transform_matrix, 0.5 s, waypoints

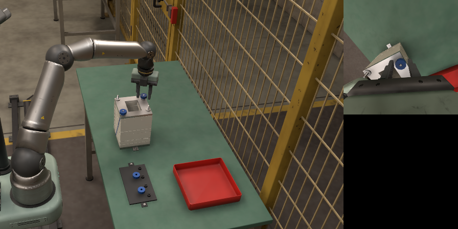R 537 293 203, 0 0 -100, 92 -40 0, 39. Base. Camera 104 -1162 1281, 29 74 -61, 95 -30 10
matrix: 0.395 0.918 0.000 0.537 0.918 -0.395 0.000 0.293 0.000 0.000 -1.000 0.203; gripper: 0.039
base: 0.000 0.000 0.000

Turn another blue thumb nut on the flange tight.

matrix: -0.638 0.770 0.002 0.537 0.770 0.638 0.000 0.292 -0.002 0.001 -1.000 0.202
